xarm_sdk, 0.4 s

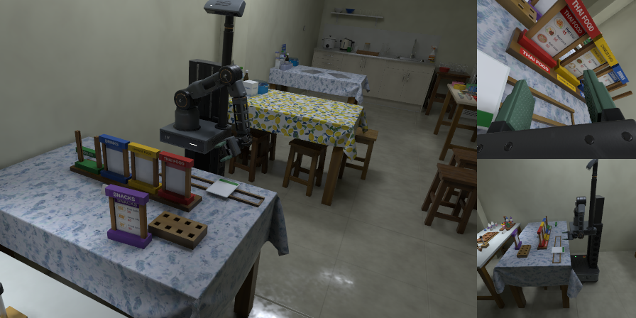R 264 336 161, 98 -19 -11, 0 -51 86, 61. Base. Camera 1617 1017 839, -83 -36 -42, -43 90 8
arm.set_servo_cartesian([264.2, 335.9, 160.9, 97.2, -29.7, 75.2])
arm.set_gripper_position(553)
base.move(0.0, 0.0, 0.0)

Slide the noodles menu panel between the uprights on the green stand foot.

arm.set_servo_cartesian([246.4, 369.3, 117.2, 99.5, -13.5, 82.8])
